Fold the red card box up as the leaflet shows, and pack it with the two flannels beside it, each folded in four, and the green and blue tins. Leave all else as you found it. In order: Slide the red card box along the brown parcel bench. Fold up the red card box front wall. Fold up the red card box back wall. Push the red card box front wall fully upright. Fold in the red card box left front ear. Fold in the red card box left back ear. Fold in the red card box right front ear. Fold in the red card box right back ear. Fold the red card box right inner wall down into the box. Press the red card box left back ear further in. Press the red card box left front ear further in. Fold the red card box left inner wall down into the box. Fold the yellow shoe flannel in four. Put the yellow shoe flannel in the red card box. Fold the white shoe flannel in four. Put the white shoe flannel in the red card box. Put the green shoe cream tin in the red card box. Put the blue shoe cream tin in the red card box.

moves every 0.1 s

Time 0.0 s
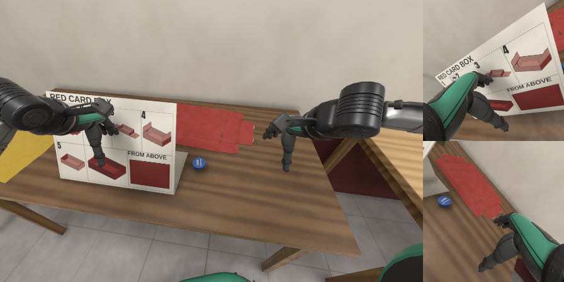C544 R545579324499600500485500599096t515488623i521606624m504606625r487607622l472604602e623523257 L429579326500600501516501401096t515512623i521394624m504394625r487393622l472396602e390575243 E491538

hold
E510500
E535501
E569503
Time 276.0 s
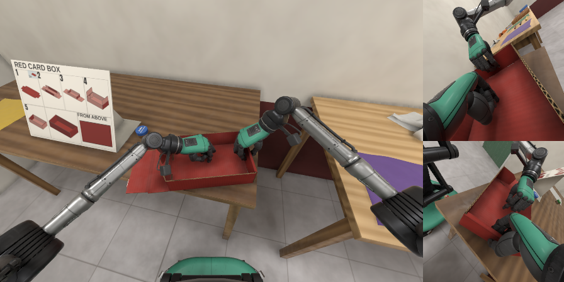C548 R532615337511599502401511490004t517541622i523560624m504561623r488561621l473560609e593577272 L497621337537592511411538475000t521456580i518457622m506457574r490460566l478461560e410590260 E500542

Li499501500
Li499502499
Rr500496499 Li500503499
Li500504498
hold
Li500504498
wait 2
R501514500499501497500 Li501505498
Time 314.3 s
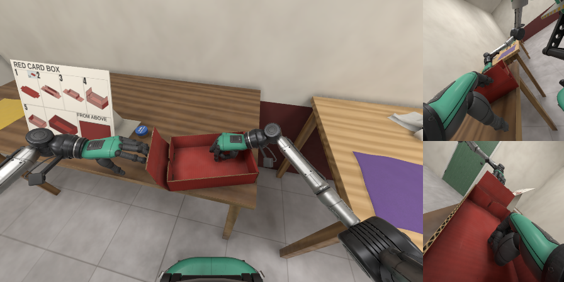C548 R503621338456590503411455506000t521544581i518543622m506544574r490540567l477538559e580592262 L439604320549587505414549490096t515512623i521396625m504394625r488393621l472396602e383573237 E500542

L514495513500501499500
Ri500496498 L514496512500500498500m500498499
L512497510
L511498508
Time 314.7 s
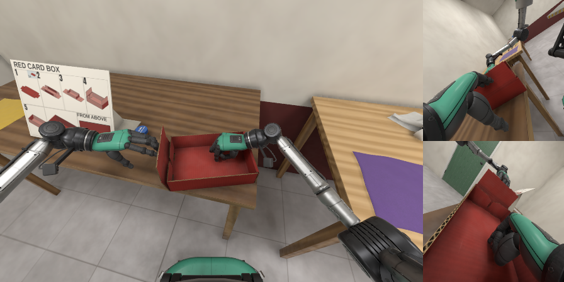C548 R503621338456590503411455506000t521544581i518542622m506544574r490540567l477538559e580592262 L445602324551586505415551491096t515512623i521396625m504394625r488393621l472396602e386576242 E500542

Ri500497499 L507498506
hold
hold
Ri500498499
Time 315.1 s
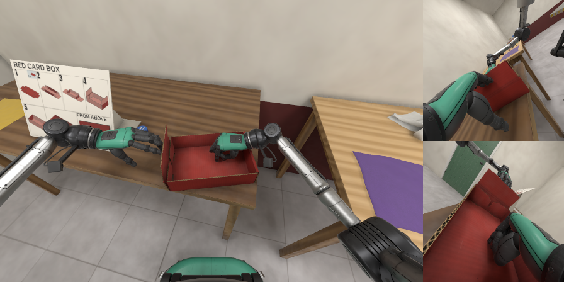C548 R503621338456590503411455506000t521544580i518542622m506544574r490540567l477538559e580592262 L446602325551586505415551491096t515512623i521396625m504394625r488393621l472396602e387576243 E500542

Lm499498500
Ri499499499
Ri499501500
Ri499502500
Lm500498500
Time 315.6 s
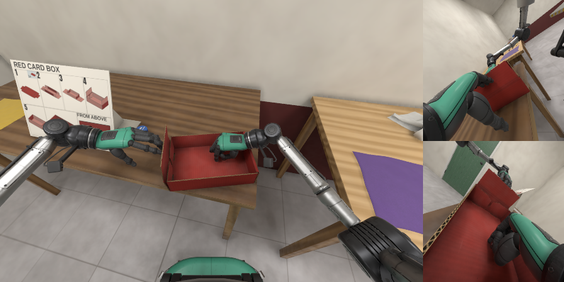C548 R503621338456590503411455506000t521544581i518543622m506544574r490540567l477538559e580592262 L446602325551586505415551491096t515512623i521396625m504394625r488393621l472396602e387576243 E500542

Ri499501500 L504500502
Ri498501501 L508498503
L511497504
Ri499499499 L513498504
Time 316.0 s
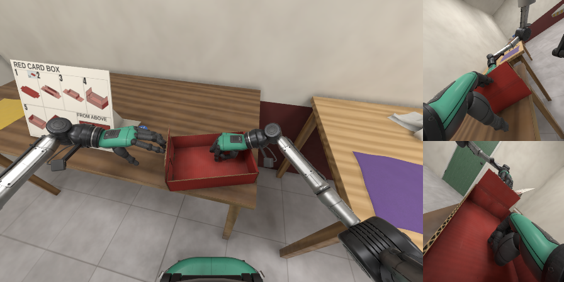C548 R503621338456590503411455506000t521544581i518543623m506544574r490540567l477538559e580592262 L449601326551586505415551491096t515512623i521396625m504393625r488393621l472396602e388577244 E500542

Ri499499499 L514501505
L515503505500500501500m500497500
L516506505500500502500
Ri500498499 L516509504500500503500
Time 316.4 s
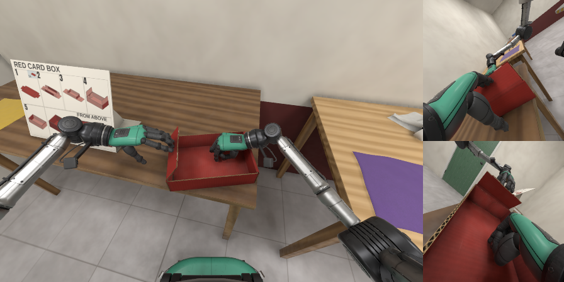C548 R503621338456590503411456506000t521544581i518543622m506544574r490540567l477538559e580592262 L455602327550586505414550491096t515512623i521396625m504396626r488393621l472396602e390578247 E500542

L514511503499500503500m499495499
Ri500497499 L512513502499500504500
L509514502499500504500
Ri500496498 L506513502500500505500
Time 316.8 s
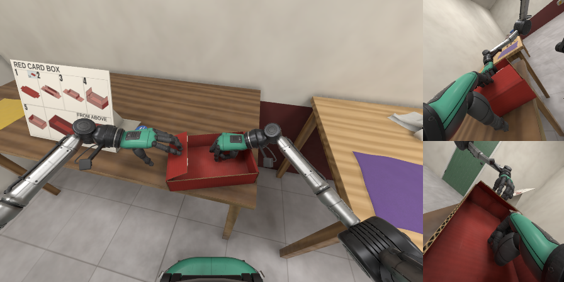C548 R503621338456590503411455506000t521544581i518542622m506544574r490540567l477538559e580592262 L460607328546589504412546491096t515512623i521396625m504392625r488393621l472396602e392580249 E500542

L504512501500500505500i500498499
L502511501499500504500i500498499
L501508501499500503500m500501500
Ri501495498 L501504501i500497499m500502500
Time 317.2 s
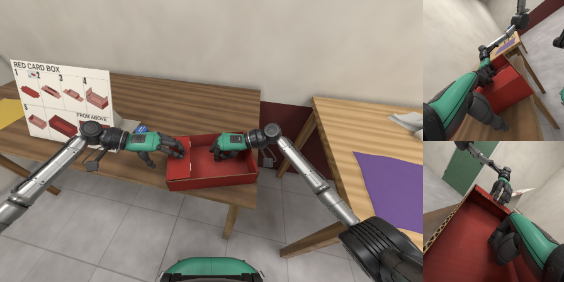C548 R503621338455589503411455506000t521544581i518542622m506544574r490540567l477538559e580592262 L461611328541591504409541490096t515512623i521396625m503391625r488393621l472396602e392580249 E500542

hold
Lm501502501
Ri501495497
Lm501503501
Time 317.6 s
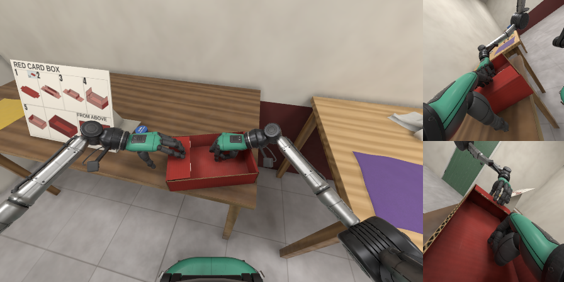C548 R503621338455589503411455506000t521544581i518542622m506544574r490540567l477538559e580592262 L461611328541591504409541490096t515512623i521393624m504392625r488393621l472396602e392580249 E500542

R501509500 Lm500503501
hold
Ri501494497 Lt500498501i500501501m500504501r500502500
L501501501500500501500t500488502i500507502m500508501r500507500l500504502
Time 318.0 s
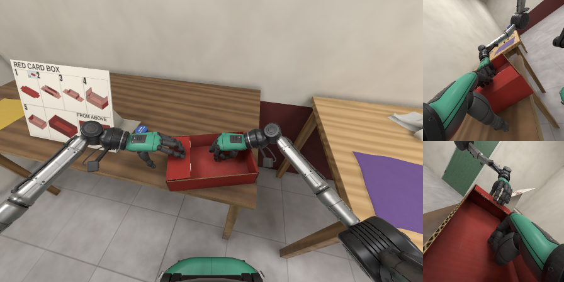C548 R503621338455589503411455506000t521544581i518542622m506544574r490540567l477538559e580592262 L461611328541591504409541490096t515512623i521393624m504392625r488394621l472396602e392580249 E500542

Ri501493497 L502501501500500503500t500483501i500512501m500513500r500512500l500509505
L502501502499500504500i500515501m500512500r500513500
L502501502499500505500t500490500i500513500m500511500r500513500l500506503
Ri500493496 L503501501499500505500t500498501i500501501m500500501r500501500l501502501e497495505
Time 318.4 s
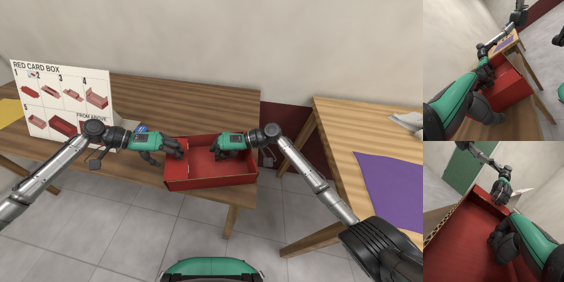C548 R503620338455589503411455506000t521544581i520541622m506544574r490540567l477538559e580592262 L462611328537593504408537490075t515495624i521406625m504404625r488409621l472405607e392579250 E500542

Ri500492496 L503502501499500505500t500497501i500500501m500499500
R501509499i500494497 L502502501499500506500
Ri501496498 L503503501499500506500
Ri501496498 L504503502499500506500t500497499i500504500m500502500r500501500l500501500
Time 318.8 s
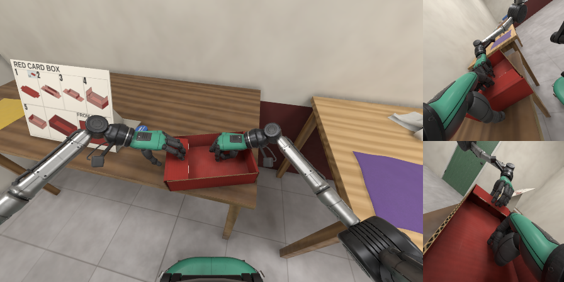C548 R503620338456590503411456506000t521544580i519538620m506544574r490540567l477538559e580592262 L462611328530595503405530490074t515492625i521405626m504402625r488407621l473406607e391578253 E500542

L504504502499500507500r500502500l500502501
Ri501497498 L504504501499500507500t500498500m500502500
L503504501499500506500
Ri500498499 L502504501499500506500
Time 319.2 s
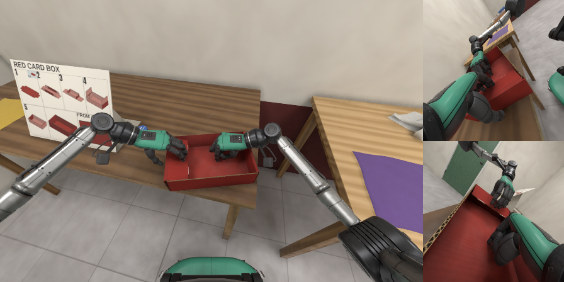C548 R503620338456590503411456506000t521544580i519539620m506544574r490540567l477538559e580592262 L463611329522598502403522489069t516489625i521408625m504405625r488408621l473407608e392577255 E500542

Ri500499500 L502504501499501506500
Ri499500500 L503504501499501505500
Ri500499499 L502504501500500505500
L501504501
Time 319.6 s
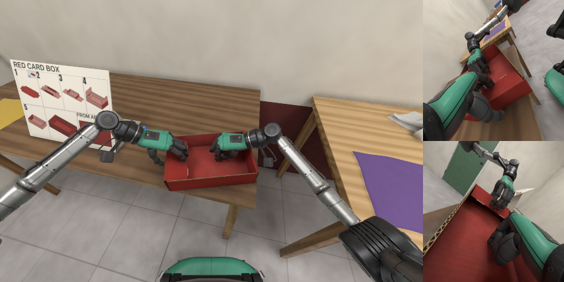C548 R503620338456590503411456506000t521544580i519540621m506544574r490540567l477538559e580592262 L464612328515599501402515490068t516489625i521408625m504405625r488408621l473408608e392576257 E500542

Ri499500500
Ri499501500
hold
hold
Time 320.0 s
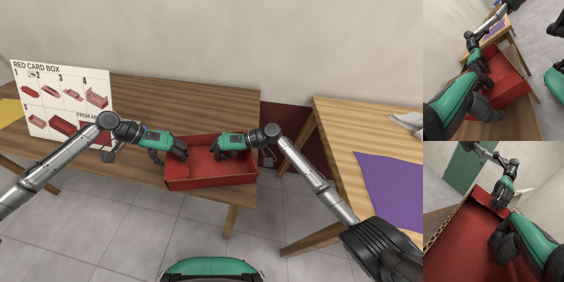C548 R503620338456590503411456506000t521544581i519540621m506544574r490540567l477538559e580592262 L464612329515599502402515489068t516489625i521408625m504405625r488408621l473408608e392576257 E500542

L500503501499500502500
Ri499500500 L500503501499500503500
Ri499499500 L500504501499500504500
L500505501499500504500
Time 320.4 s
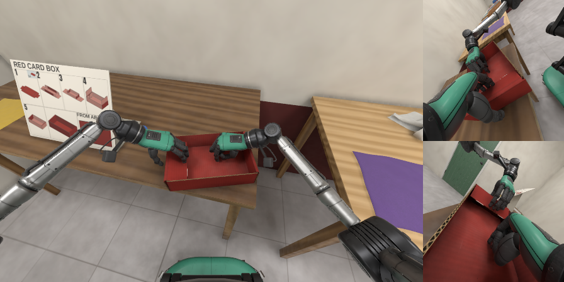C548 R503620338456590503411456506000t521544581i519540621m506544574r490540567l477538559e580592262 L464612328512599501401512489068t516489625i521408625m504405625r488408621l473408608e393576258 E500542

L501505501499500505500t500497499i500505500m500504500r500503500l500502501
L501504502500500505500r500504500l500503501
L500504502500500505500t500496499i500505500m500504500r500505500l500504501
L499505501499500505500t500496500i500506500m500504500r500505500l500505500
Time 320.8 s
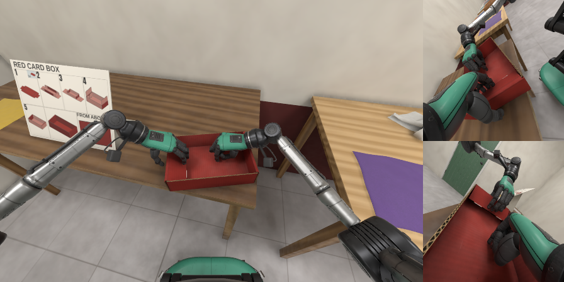C548 R503620338456590503411456506000t521544581i519540621m506544574r490540567l477538559e580592262 L464614329506600501401506489063t516486624i521410625m504408625r488412621l473410609e393576259 E500542

L500505501499500504500t500496500i500506500m500504500r500504500l500504500
L500504501499500504500t500496500i500506500m500504500r500504500l500503500
Ri499500500 L499504501500500504500t500496500i500506500m500504500r500504500l500502500
L499505501500500504500i500506500m500504500r500501500l500503500
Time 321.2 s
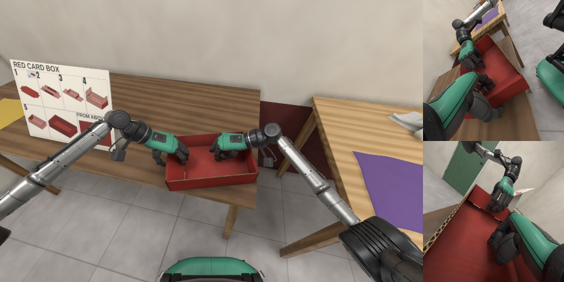C548 R503620338456590503411456506000t521544581i519540621m506544574r490540567l477538559e580592262 L464615328499600500401499489053t516481624i521414625m504413625r488417621l473416609e394576261 E500542

L499505501499500504500t500497500i500506500m500504500r500501500l500503500
L499504501499501503500t500497499i500506500m500504500l500503500
Ri499501500 Lt500496499i500505500l500503500
L500502501500500501500i500505500m500503500r500501500
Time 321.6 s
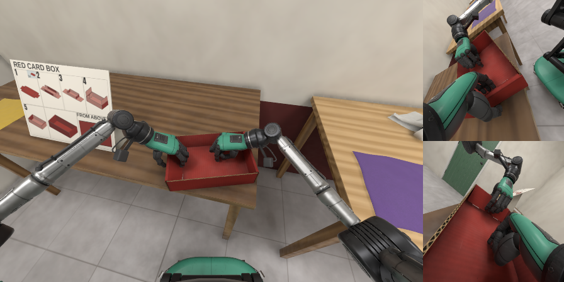C548 R503620338456590503411456506000t521544581i519540621m506544574r490540567l477538559e580592262 L463616328495600499401495490045t516477623i521419625m504417625r488417621l473420609e395576262 E500542

Lt500498500i500505500l500502500
Lt500498500i500505500m500503500l500502500
Lt500498500i500505500l500502500
Ri499500500 Lm500502500r500501500
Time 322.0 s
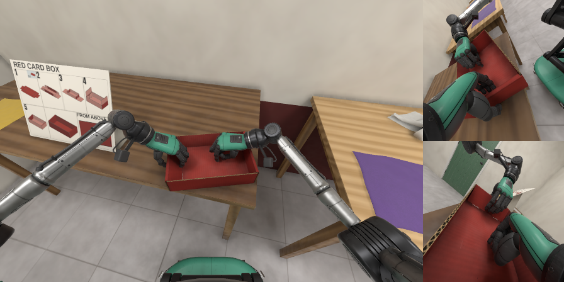C548 R503620338456590503411456506000t521544581i519540621m506544574r490540567l477538559e580592262 L463617328495600499401495489040t516475623i521421625m504419625r488418621l473422609e395576262 E500542

Lt500498500i500505500m500502500l500502500
Ri499499500 Lm500502500
Lt500498500i500505500m500503500r500501500
Ll500501500
